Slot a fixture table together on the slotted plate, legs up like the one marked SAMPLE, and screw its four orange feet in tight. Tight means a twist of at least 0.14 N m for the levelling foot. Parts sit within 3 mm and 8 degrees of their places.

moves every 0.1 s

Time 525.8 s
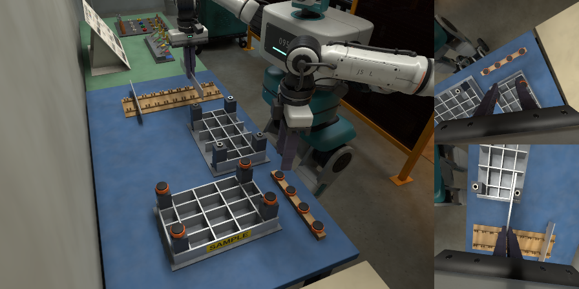C540 R482636500500600501407500464004e486571577 L546629382500600500502500400048e619569366

R509500447e486483451
R509500448e489486450
R509499448e492489450
R508499447e496492449
R508501448e499495449
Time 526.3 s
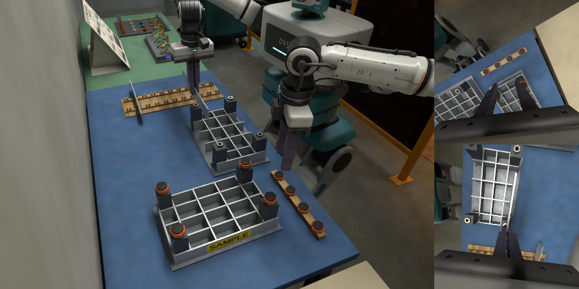C540 R486636474500600501407500464004e480563548 L547629382500600501502501400048e619569366

R509503448
R509508450
R508516452
R505528462
R502541478
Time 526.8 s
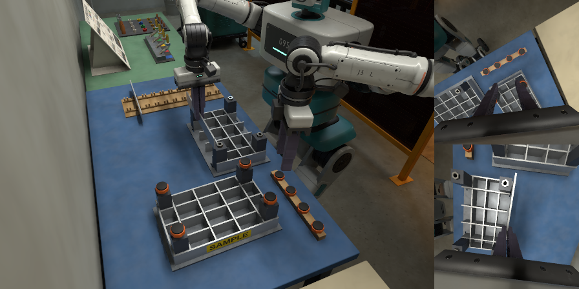C540 R491646447500600501407500464004e482567522 L547629382500600501502501400048e619569366

R500545491
R499542498e496517493
R499532500
R500520500
R500510500
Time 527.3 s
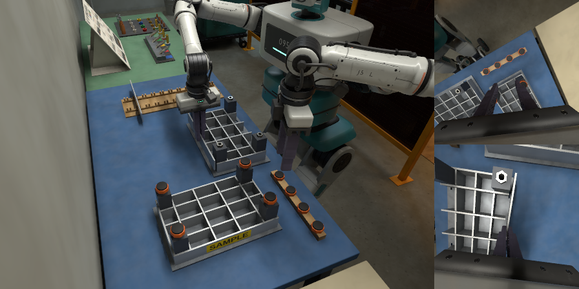C540 R491664446500600501407500464004e480575517 L547629382500600501502501400048e620569366

R500505501
R500502501
R499500500
hold
R500499500
hold
